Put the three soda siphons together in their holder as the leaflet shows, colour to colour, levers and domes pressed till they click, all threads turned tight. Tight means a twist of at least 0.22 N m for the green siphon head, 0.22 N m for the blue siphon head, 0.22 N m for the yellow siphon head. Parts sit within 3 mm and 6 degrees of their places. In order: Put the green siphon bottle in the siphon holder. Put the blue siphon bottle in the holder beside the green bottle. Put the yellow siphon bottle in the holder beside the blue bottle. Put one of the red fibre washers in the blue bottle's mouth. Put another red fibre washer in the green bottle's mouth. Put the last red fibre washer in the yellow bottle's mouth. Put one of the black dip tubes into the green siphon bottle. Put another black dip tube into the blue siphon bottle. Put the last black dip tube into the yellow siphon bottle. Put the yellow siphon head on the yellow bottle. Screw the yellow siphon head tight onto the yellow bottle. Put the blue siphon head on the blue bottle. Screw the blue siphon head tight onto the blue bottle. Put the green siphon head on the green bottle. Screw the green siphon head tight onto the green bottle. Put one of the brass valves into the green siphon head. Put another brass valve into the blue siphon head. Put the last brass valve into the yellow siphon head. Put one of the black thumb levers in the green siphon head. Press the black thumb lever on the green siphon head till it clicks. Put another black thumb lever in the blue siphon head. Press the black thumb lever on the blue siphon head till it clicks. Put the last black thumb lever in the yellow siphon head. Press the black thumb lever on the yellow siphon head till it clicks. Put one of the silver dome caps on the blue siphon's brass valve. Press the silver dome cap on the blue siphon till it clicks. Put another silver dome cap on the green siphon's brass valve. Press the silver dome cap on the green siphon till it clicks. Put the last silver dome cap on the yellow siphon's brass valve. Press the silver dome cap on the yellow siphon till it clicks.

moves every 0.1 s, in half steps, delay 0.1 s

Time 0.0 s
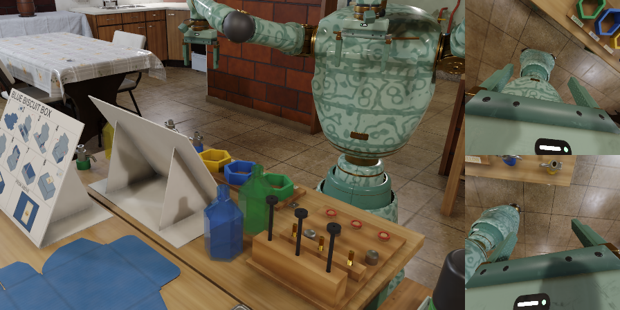C525 R470584628500600501410499543110e503541564 L585566534500600500409500542110e653506509

hold
R502494501 L502494501
R502480501e504486505 L502480504e507472515
R502464504e507472508 L502462504499500502500e508450523
R502452507499500502500e510462510 L504448505e508442526
R502446504e510456510 L502446504e506448522
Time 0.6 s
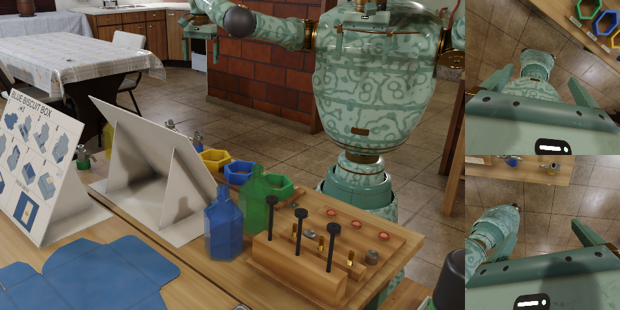C525 R470579629500600501410499543110e504538565 L585560534500600500409500542110e655501512

R501448498e511458508 L500448500e504456515
R500454497e510462507 L500454497e503460512
R500460497e510466507 L501460498e502458514
R500466500e508472506 L500468500e501458513
R500476500501500498500e506482505 L498478499500500500500e498466506
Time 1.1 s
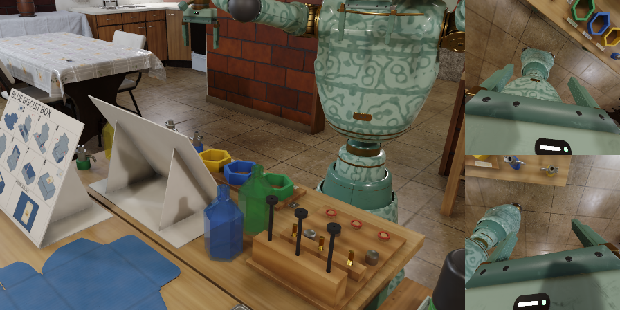C525 R470566628499600500410499543110e507527567 L585547534500600500409500542110e656488517

Le498484503
L501500498501500498500
hold
L500496500
hold
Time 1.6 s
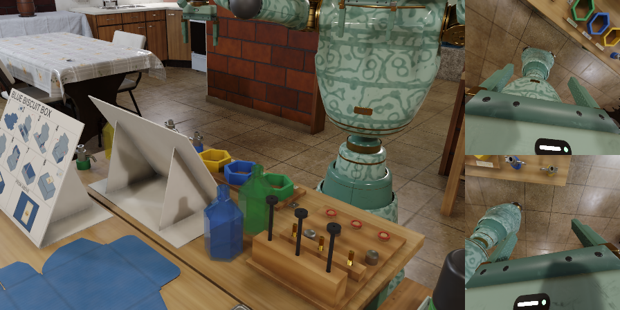C525 R469564628500600501410500543110e507525567 L585545534501600501409501542110e656484517

hold
B502499497
B506497492
B509495487
L497500500 B512493483
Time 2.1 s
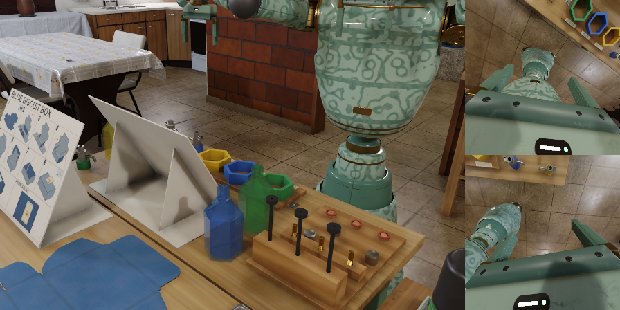C525 R469564630500600501410499544110e506525568 L583545533501600500410500544110e654484516

B516492479
R500500500 B519490474
B521488471
B522487468
B524487466
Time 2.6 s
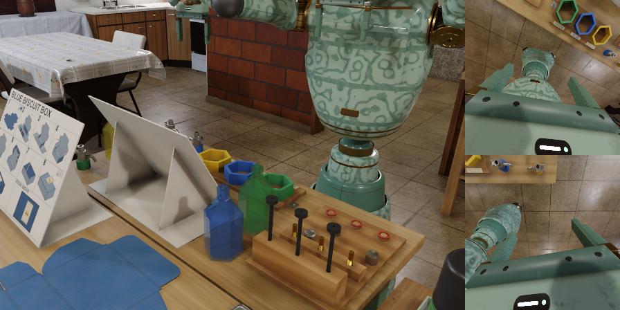C525 R462564637500600501415500552110e494525572 L566545531501600500414500552110e637484508

B526486464
B527485463
B527484461
B527485462
B527485462
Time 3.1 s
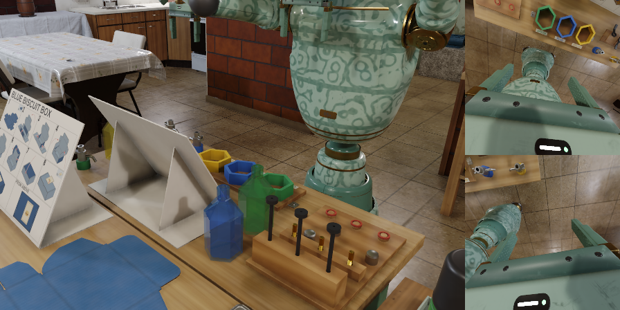C525 R453564651500600501423500564110e477525581 L542545531501600500423501563110e609484499

B526486464
B525486465
B523487468
B521488471
B518490475
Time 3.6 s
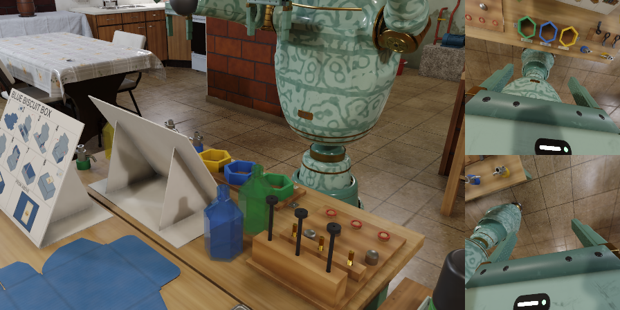C525 R447564664500600501432500573110e461525593 L519545534501600500431501573110e581484493

B516492478
B512494483
B509495487
B506497492
hold
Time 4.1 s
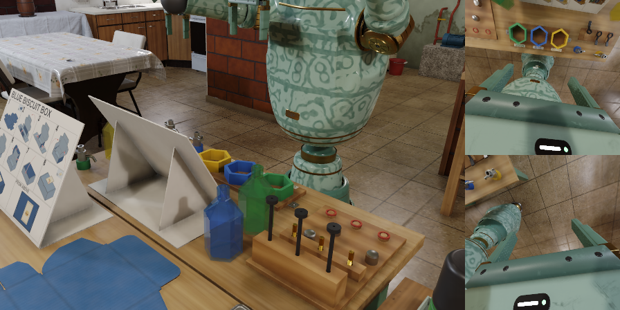C525 R444564671500600501437500578110e452525600 L508545536501600500437501577110e565484491

hold
hold
hold
hold
hold
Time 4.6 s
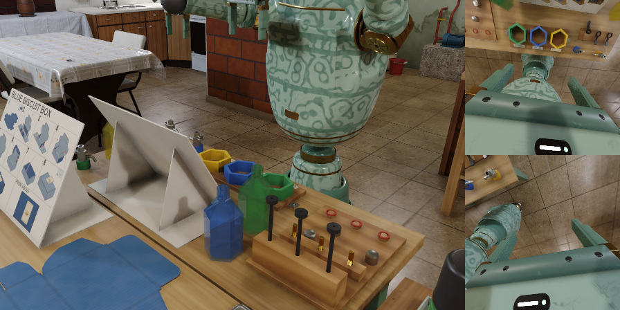C525 R444564671500600501437500578110e452525600 L507545536501600500437501577110e564484491

hold
hold
hold
L502512484500498500460
L504526464500496500460
L505542439500492500460
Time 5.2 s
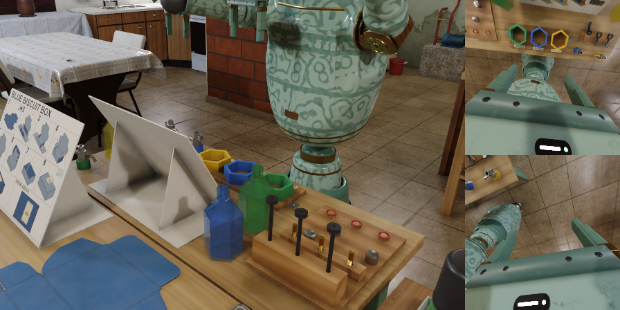C525 R444564672500600501437500578110e452525600 L508547534501600500436501577080e564484490

L507552423500490503477
L507558416500490503500
L508560414500490500500
L508562414498488499500
L508560414499488502500
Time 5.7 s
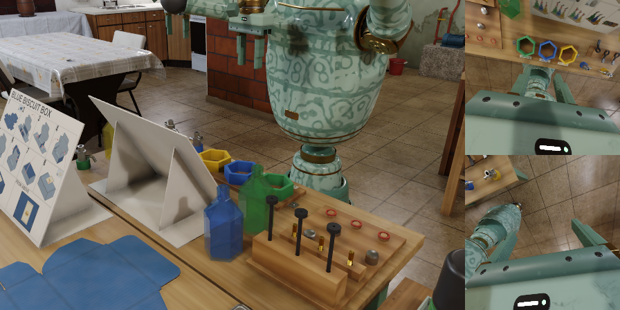C525 R444564671500600501437500578110e452525600 L509562513500600501429500571046e570494476

L508560414499490502500
L508560414500490500500
L505560415498488499500
L505560415498488499500
L507558416499490502500
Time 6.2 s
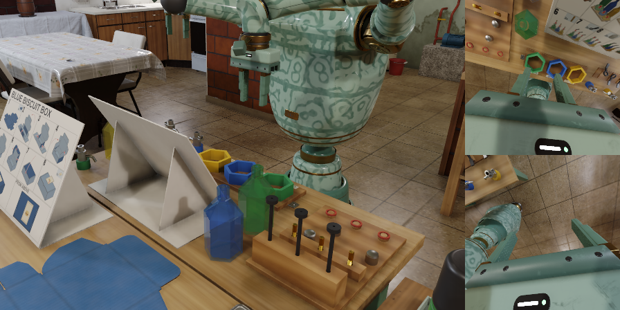C525 R444564671500600501437500578110e452525600 L511579490500600500422500563046e577507465

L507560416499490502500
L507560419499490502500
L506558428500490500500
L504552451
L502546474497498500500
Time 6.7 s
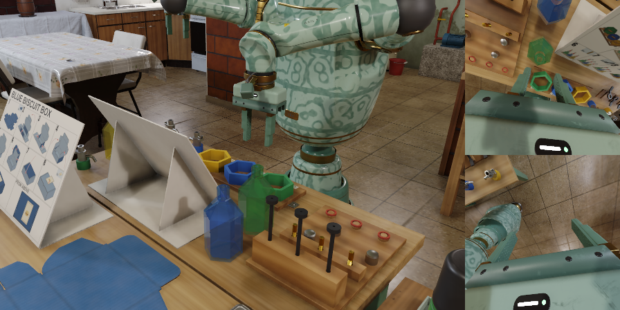C525 R444564671500600501437500578110e452525600 L513596469500600501417500556046e583520459

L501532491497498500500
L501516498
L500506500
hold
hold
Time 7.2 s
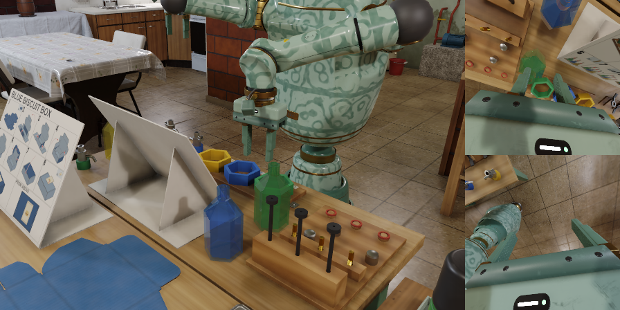C525 R444564671500600501437500578110e452525600 L514602466500600500416500555046e582524458

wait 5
L502498501
hold
hold
hold
L514490505502504501500
L530482510502508501500
L541480512500510500500
L542488513500510500500
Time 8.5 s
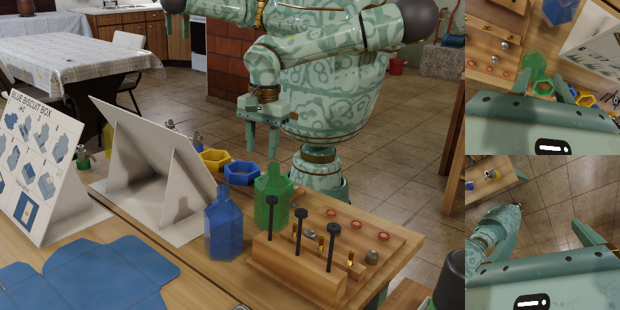C525 R444564671500600501437500578110e452525600 L516600467500600500418499557046e586523458

L532502511500508500500
L520518507
L510520503501502498500
L503514502
hold
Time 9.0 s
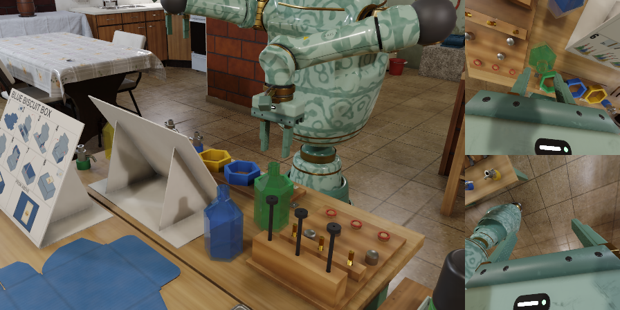C525 R444564671500600501437500578110e452525600 L524601470500600501422500562046e592524457

hold
hold
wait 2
L500516500
L501532498
L501538498
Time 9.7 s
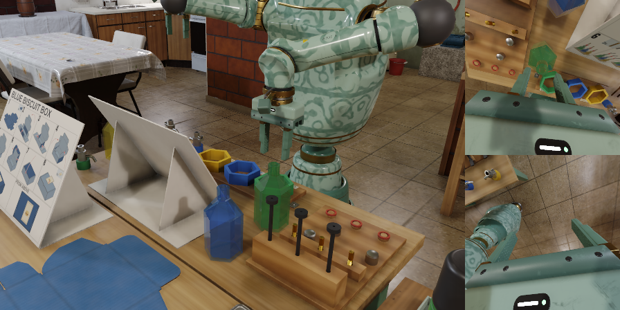C525 R444564671500600501437500578110e452525600 L523603470500600501422500562046e592525456

L498534499
L500528500
L502518501
L502510501499500502500
L500504500
